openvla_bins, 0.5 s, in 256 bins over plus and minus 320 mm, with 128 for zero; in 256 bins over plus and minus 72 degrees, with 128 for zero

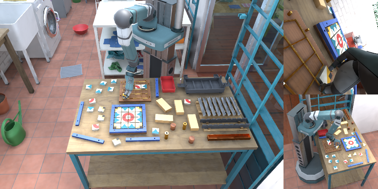R -111 2 1478, -37 68 64, 5 70 -71, 26, tips 15 17 124, 15 72 126, 7 44 65. Base. Camera 1067, 0 -72 -70

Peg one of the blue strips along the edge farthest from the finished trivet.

112 137 103 127 135 130 81 128 128 128 128 130 128 128 128 132 128 128 128
